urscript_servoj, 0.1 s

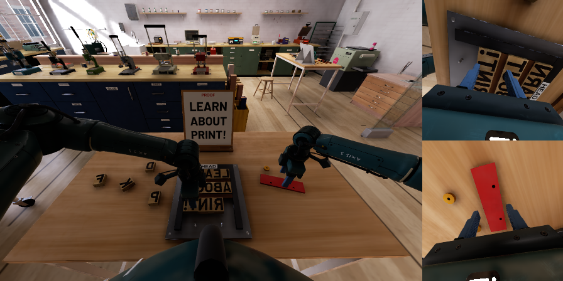R joints 69 57 -83 98 -103 81 -34, 457 -299 45, 0 0 -100, -97 26 0, 59. L joints 92 25 -110 113 -97 71 1, 366 61 64, 0 0 -100, 100 3 0, 55. Torso joints 473. Base. Head 0 40. Camera 114 0 530, 77 0 -64, 0 -100 0
servoj([1.2010, 0.9999, -1.4428, 1.7157, -1.7925, 1.4203, -0.5859]) # right
rq_move(119) # right
servoj([1.5974, 0.4424, -1.9215, 1.9734, -1.6890, 1.2455, 0.0106]) # left
rq_move(127) # left
set_torso([0.473])
set_base([0.000, 0.000, 0.0000])
set_head([0.0004, 0.6996])

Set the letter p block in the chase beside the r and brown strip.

servoj([1.1928, 0.9965, -1.4472, 1.7095, -1.7993, 1.4096, -0.5867]) # right
servoj([1.6177, 0.6329, -1.9755, 2.0329, -1.7125, 1.2140, -0.1038]) # left
set_torso([0.478])
set_base([0.000, 0.000, 0.0001])
